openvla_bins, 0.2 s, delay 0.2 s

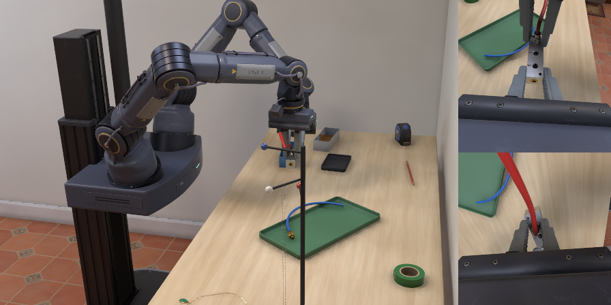R 167 0 1578, 6 93 37, -91 -11 41, 20. L 180 -9 1646, -14 80 -58, -98 -3 20, 25. Camera 734, -4 -93 -37

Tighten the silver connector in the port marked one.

128 128 128 124 56 99 45 128 128 128 128 128 128 0
